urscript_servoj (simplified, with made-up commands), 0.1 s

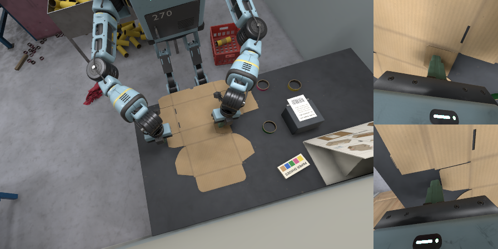R joints 91 23 -76 59 71 -85 34, 619 -210 826, 0 1 -100, 1 100 1, 0. L joints 90 10 -73 51 74 -78 38, 619 69 821, 0 -21 -98, -1 98 -21, 0. Torso joints 443. Base. Camera 985 -79 1692, -43 -1 -90, 25 96 -12
right: servoj([1.5946, 0.4074, -1.3211, 1.0238, 1.2394, -1.4761, 0.5959])
right: rq_move(255)
left: servoj([1.5714, 0.1730, -1.2718, 0.8842, 1.2988, -1.3641, 0.6585])
left: rq_move(255)
set_torso([0.443])
set_base([0.000, 0.000, 0.0000])

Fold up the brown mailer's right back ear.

right: servoj([1.5768, 0.3959, -1.3221, 0.9875, 1.2296, -1.4518, 0.5728])
left: servoj([1.5651, 0.1691, -1.2715, 0.8737, 1.3005, -1.3551, 0.6498])
